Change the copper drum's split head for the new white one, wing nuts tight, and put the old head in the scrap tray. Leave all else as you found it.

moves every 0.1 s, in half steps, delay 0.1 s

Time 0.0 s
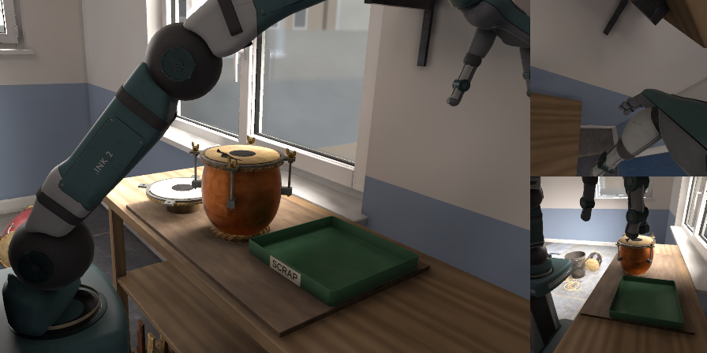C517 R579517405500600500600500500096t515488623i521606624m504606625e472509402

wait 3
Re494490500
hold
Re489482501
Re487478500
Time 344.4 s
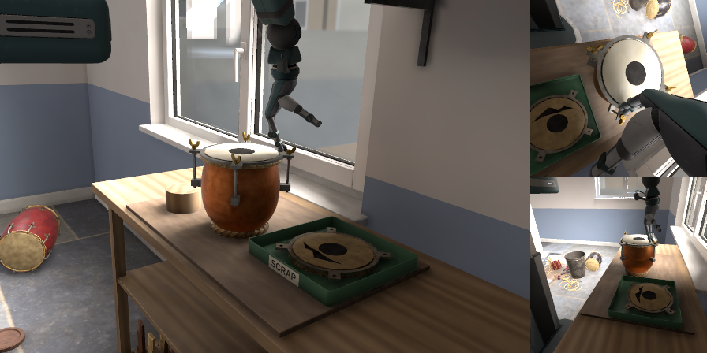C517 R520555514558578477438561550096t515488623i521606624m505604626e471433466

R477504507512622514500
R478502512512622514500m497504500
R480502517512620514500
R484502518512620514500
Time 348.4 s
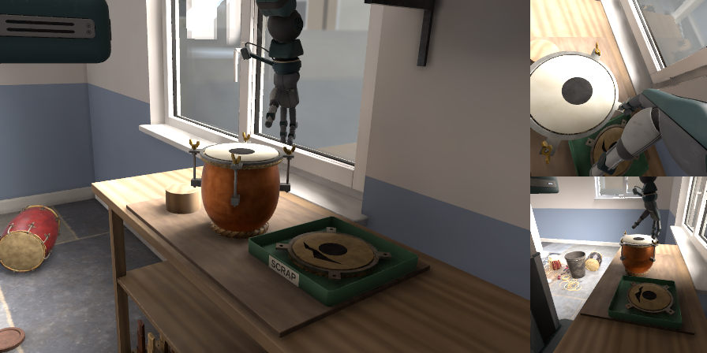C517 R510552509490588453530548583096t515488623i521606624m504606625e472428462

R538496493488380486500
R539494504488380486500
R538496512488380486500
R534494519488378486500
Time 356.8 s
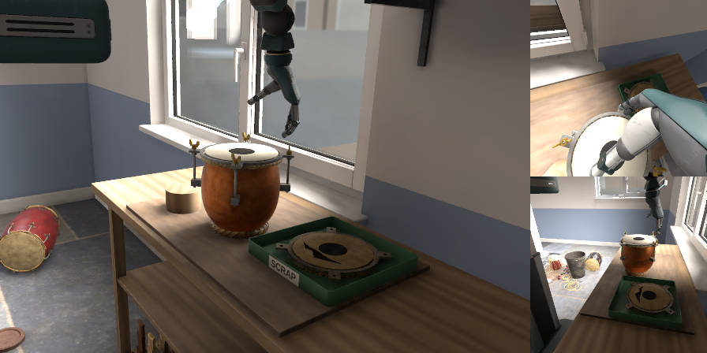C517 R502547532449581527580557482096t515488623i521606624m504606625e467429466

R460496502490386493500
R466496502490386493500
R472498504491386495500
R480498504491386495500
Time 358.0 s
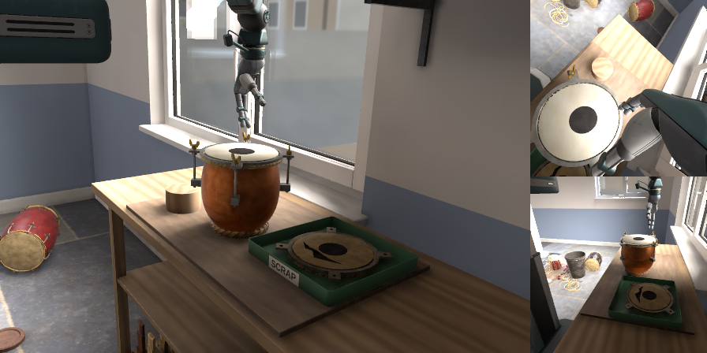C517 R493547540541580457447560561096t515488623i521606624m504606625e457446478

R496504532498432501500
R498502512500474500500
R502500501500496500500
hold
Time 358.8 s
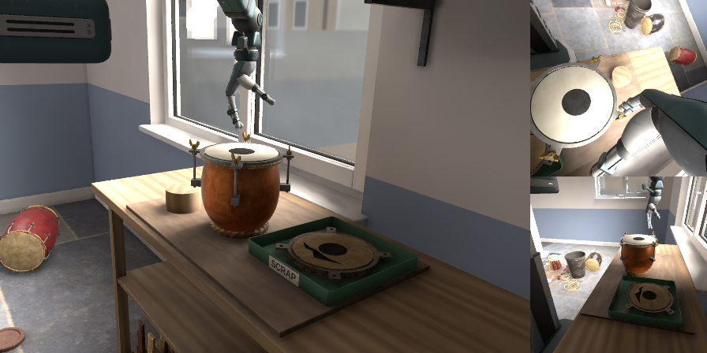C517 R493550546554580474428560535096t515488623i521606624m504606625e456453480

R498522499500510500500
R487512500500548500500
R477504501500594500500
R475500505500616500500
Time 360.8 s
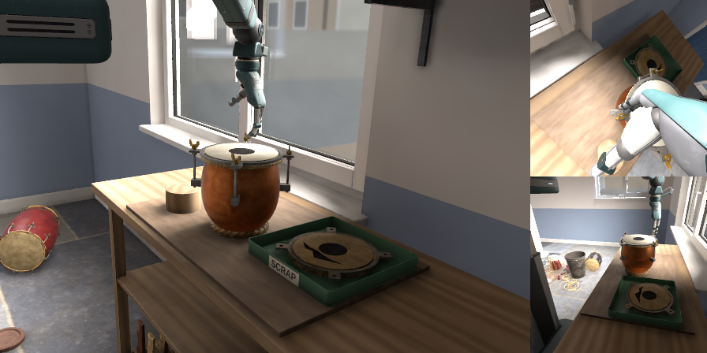C517 R486554562465580550547561435096t515488623i521606624m504607625e457454480

R517500493500614500500
R510500495500572500500
R501500498500528500500
hold
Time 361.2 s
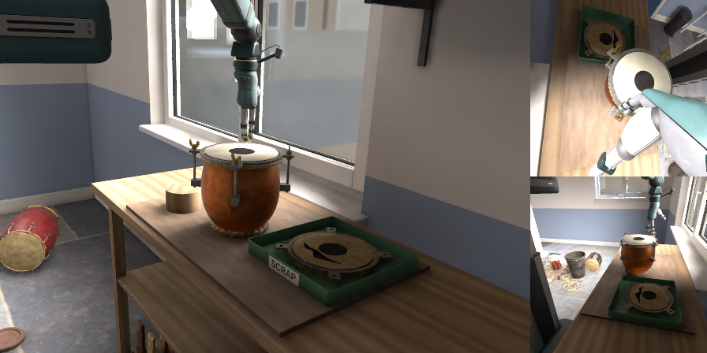C517 R492555561507580560490560421096t515488623i521606624m504606626e456455481

hold
hold
R484492504500450500500
R471486506500400500500
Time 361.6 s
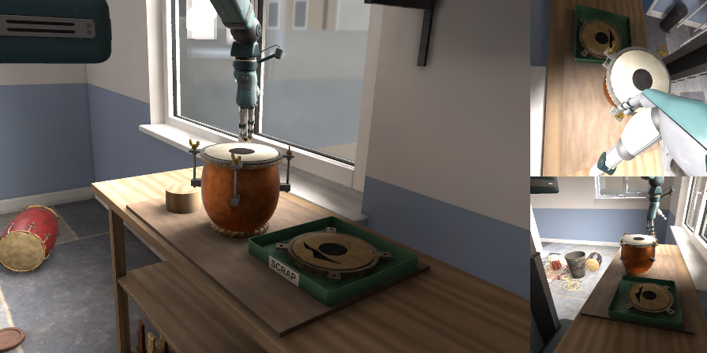C517 R492555561509580560488560421096t515488623i521606624m504606626e456455481

R464480501500380500500m498499500
R466482496500378500500
R469486486500378500500m500500499
R473492479500378500500m502501500
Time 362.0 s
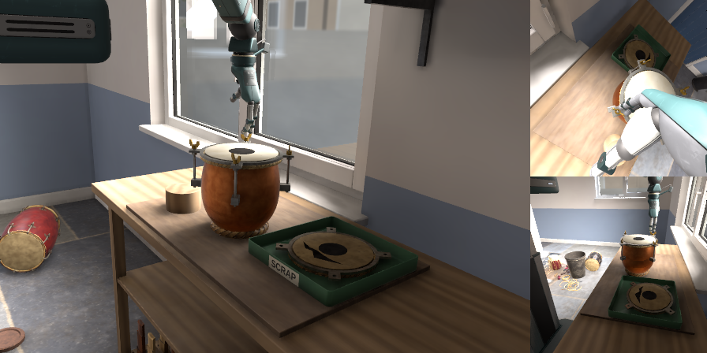C517 R482551561459580544555560442096t515488623i521606624m502605626e455449480

R479494473500378500500
R483498468500378500500
R492498464500380500500
R499498464500378500500
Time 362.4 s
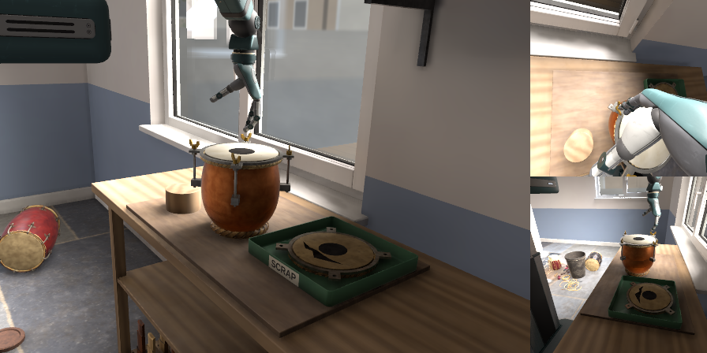C517 R478550554440580503580560497096t515488623i521606624m504606625e456446479

R509500465500378500500
R515500465500378500500
R522500469500378500500
R527500475500378500500
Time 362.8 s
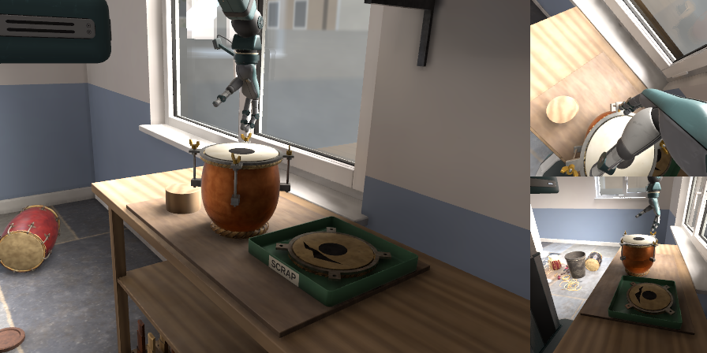C517 R480550544465580451547560565096t515488623i521606624m504606626e457446478

R533500481498378499500
R537500488500378500500
R539500495500378500500
R539500504500378500500
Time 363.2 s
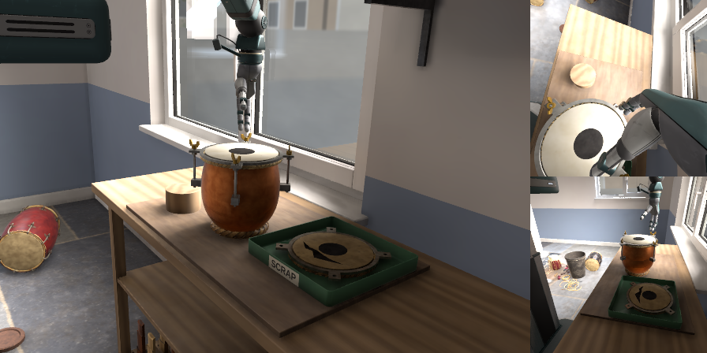C517 R488550540509580441488560579096t515488623i521606624m504606626e458447479

R536500513498378499500
R533500521500378500500
R528500525500378500500
R522498530500378500500
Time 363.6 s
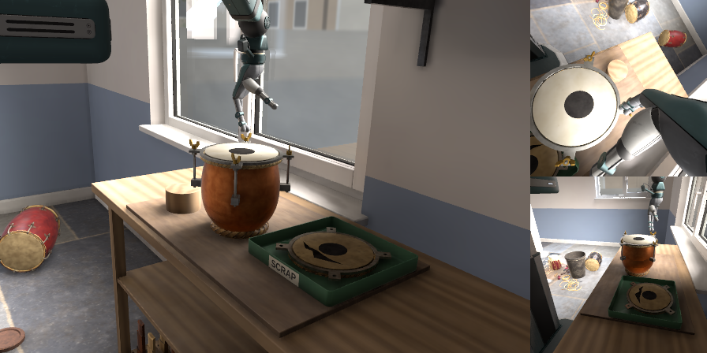C517 R497550544552580470431560540096t515488623i521606624m504606626e458451479

R512498535500378500500
R505502537500378500500
R497512537500378500500
R491520531500396500500
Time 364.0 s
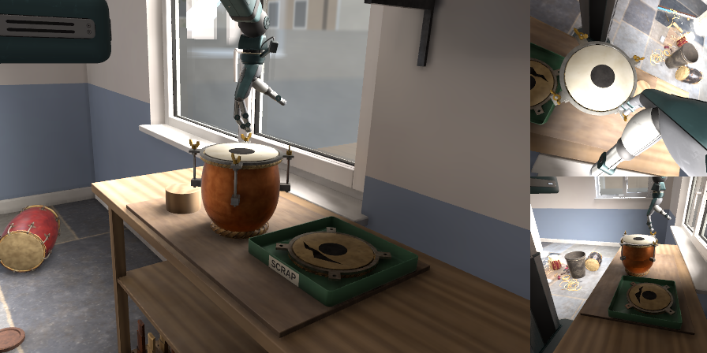C517 R501550553556580521425560472096t515488623i521606624m504606626e458454480

R489522503500478500500
R490518478500566500500
R487508469500612500500
R479502473500620500500
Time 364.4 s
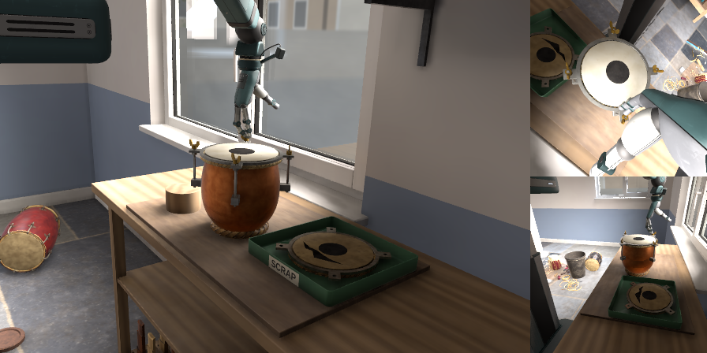C517 R499554554551580532432560458096t515488623i521606624m504606626e457456480

R474500482500622500500
R472500489500622500500m499502499
R473500494500622500500m499503499
R476500497500622500500m498503499
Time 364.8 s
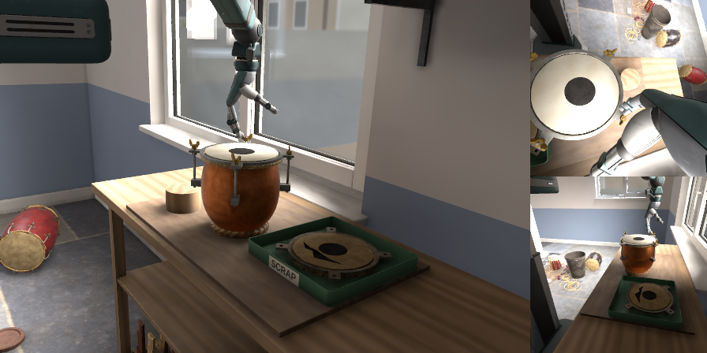C517 R494555548557580481424560525096t515488623i521606624m505605626e456457481

R477500499500624500500
R476500503500622500500
R479500508501624498500m498502500
R481500513502624499500
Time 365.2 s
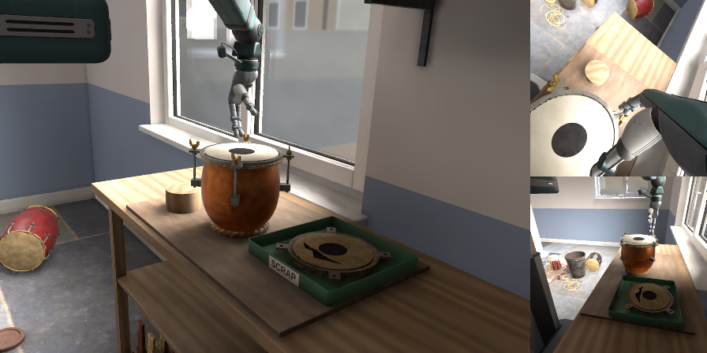C517 R487555546521580443471561574096t515488623i521606624m505606625e456460481

R485502516501622498500
R488502519500622500500m498501500
R494502521500624500500
R497500522500624500500
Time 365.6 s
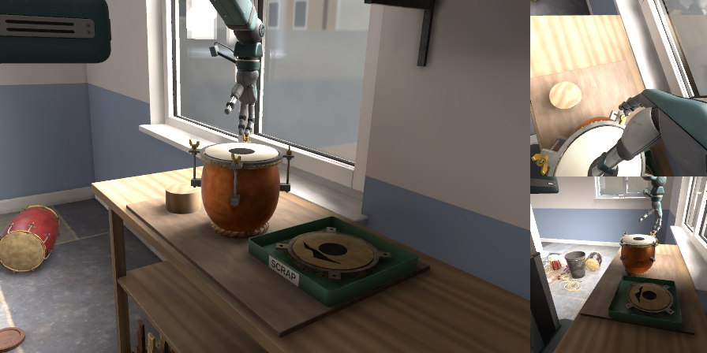C517 R481555550470580447539560569096t515488623i521606624m505608625e457460481

R502500521500622500500m498500500
R504500520500622500500m498499500
R509500517500622500500
R512500514500624500500m497498500
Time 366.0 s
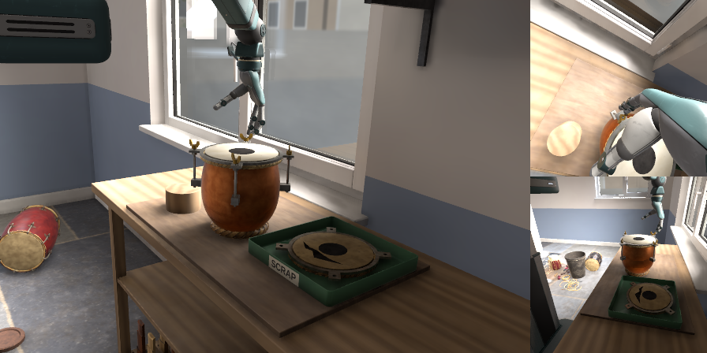C517 R481555557440580497580560505096t515488623i521606624m505608625e457457480

R515500511500622500500
R517502507500622500500m497497500
R518502503499624502500
R519500500498622501500
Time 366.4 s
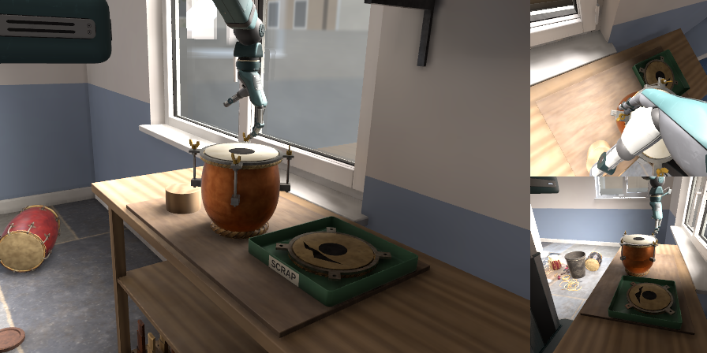C517 R485555561455580540560560448096t515488623i521606624m504608625e457455480

R518500495498622501500
R515500492500614500500m499498501
R508500494500574500500m499498501
R501498498500530500500m499498501
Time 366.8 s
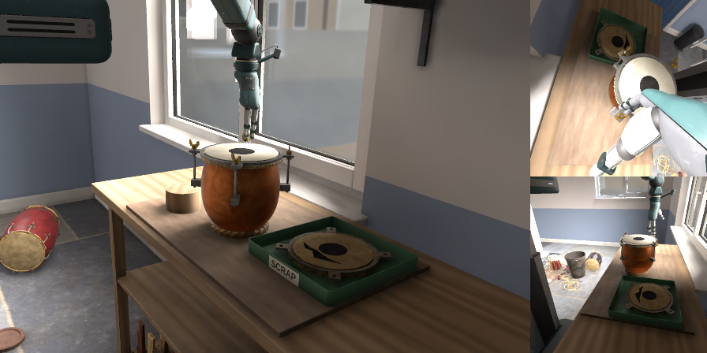C517 R492555561505579560493561421096t515488623i521606624m504607625e456455481

R498500499
hold
hold
R484492504500450500500
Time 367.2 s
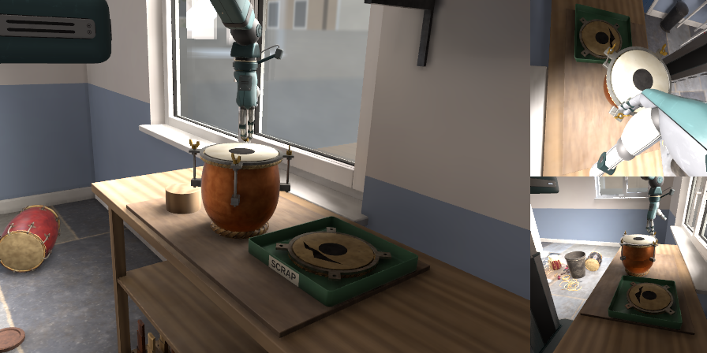C517 R492555561509580560488561421096t515488623i521606624m504606626e456455481

R470486508498400499500
R463480503500380500500
R464482495500378500500
R469486486500378500500m500499500
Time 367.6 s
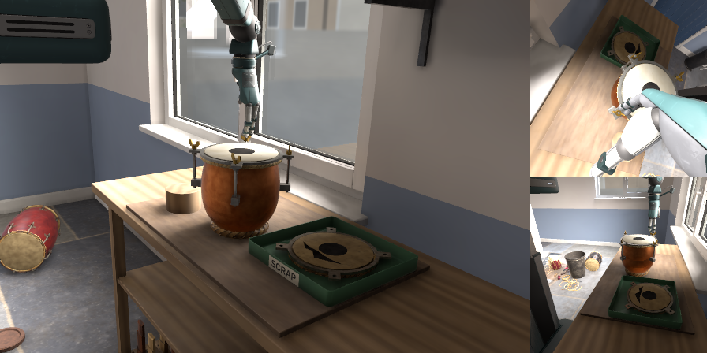C517 R486553562476580555533560427096t515488623i521606624m503606626e455451480

R473492479500378500500m501501500
R479494473500378500500
R483498468500378500500
R492500464500378500500
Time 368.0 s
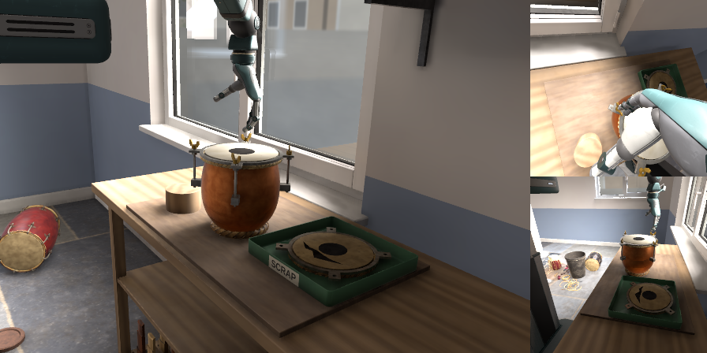C517 R478550555441580509579560488096t515488623i521606624m504606626e456446479

R499500462500378500500
R509498465500378500500
R514498467500378500500
R522500469498378499500
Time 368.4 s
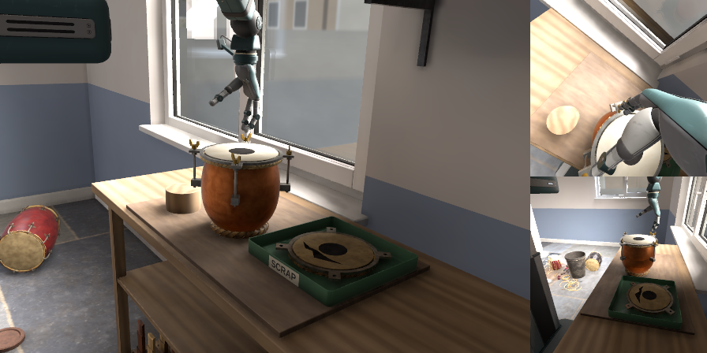C517 R478550547451580465565560547096t515488623i521606624m504606626e457446479

R527500473500378500500
R533500481500378500500
R537500488500378500500
R539500497498378499500
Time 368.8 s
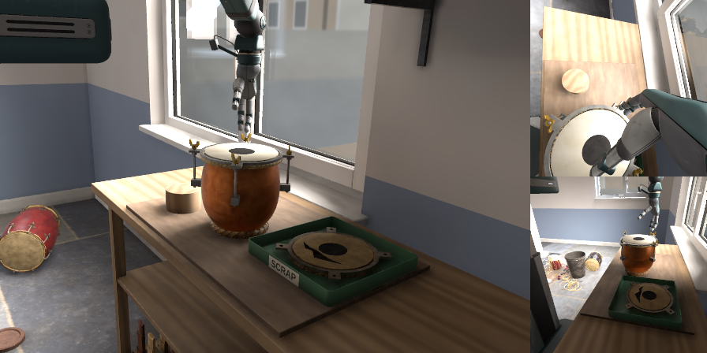C517 R487550540503580440496560580096t515488623i521606624m504606626e458447479

R539500504498378499500
R536500511500378500500
R534500519500380500500
R527500527500378500500
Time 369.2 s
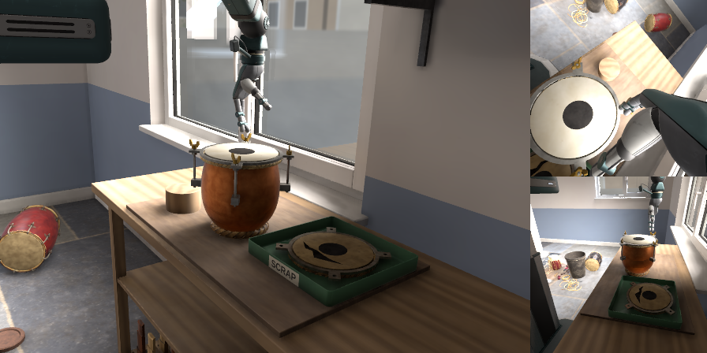C517 R495550542544580459442560555096t515488623i521606624m504606626e458450479

R522500532500378500500
R512500535500378500500
R506502535500378500500
R497510537500378500500
